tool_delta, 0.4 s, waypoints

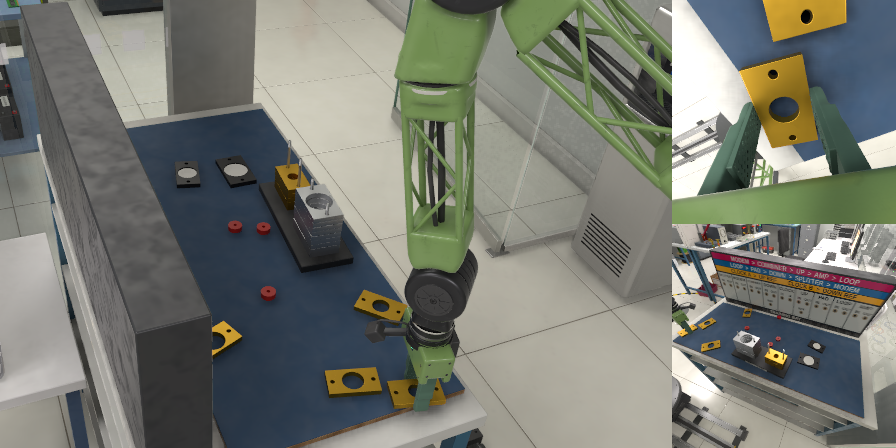R 216 957 806, 0 100 0, -19 0 98, 47. Base. Camera 973, 6 62 79, 100 -9 0

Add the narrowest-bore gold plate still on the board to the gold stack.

R503514429500500500490 B500500500
